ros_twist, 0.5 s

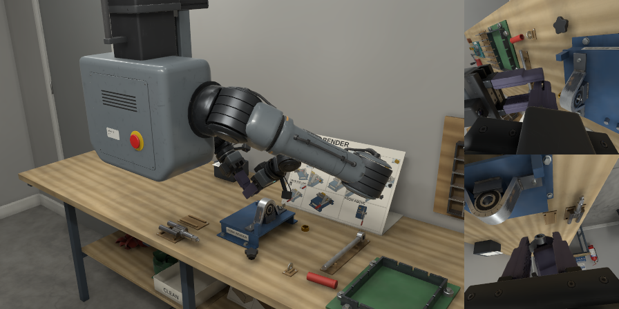R 379 -3 183, 0 70 -72, -100 0 0, 36. L 379 10 190, -1 -69 -72, 35 68 -65, 2. Base. Camera -702 -908 818, 70 63 -34, 67 -75 -3

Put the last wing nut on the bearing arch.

right_twist: {linear: {x: -0.001, y: 0.000, z: 0.000}, angular: {x: 0.00, y: 0.01, z: 0.00}}
right_gripper: {position: 0.054}
left_twist: {linear: {x: 0.000, y: 0.000, z: 0.000}, angular: {x: 0.00, y: 0.00, z: 0.00}}
left_gripper: {position: 0.000}
cmd_vel: {linear: {x: 0.000, y: 0.000}, angular: {z: 0.000}}
